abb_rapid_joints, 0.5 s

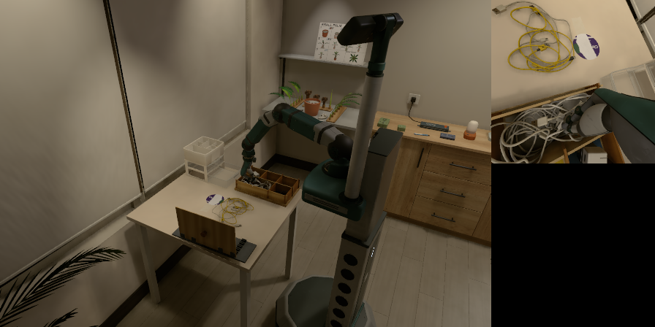R joints 13 74 68 38 -50, 591 -140 63, -48 -36 -80, 64 48 -60, 0, tips 14 44 125, 24 46 124, 5 48 126. Torso joints 757. Base. Camera -329 1239 1151, 50 -70 -51, -82 -58 0
MoveAbsJ [13.1,74.1,68.4,37.5,-50.0], vmax, fine, tool0;
g_MoveTo 0.0;
Set_thumb [14.2,43.6,125.3];
Set_index [23.8,46.0,124.2];
Set_middle [5.3,48.3,125.6];
Set_torso [756.6];
Set_base [0.0,0.0,0.0];

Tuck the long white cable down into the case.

MoveAbsJ [13.4,73.5,69.2,37.3,-50.2], vmax, fine, tool0;
Set_thumb [16.2,56.6,120.3];
Set_index [23.8,48.0,125.2];
Set_middle [5.3,45.3,122.6];
Set_base [0.1,0.0,0.0];
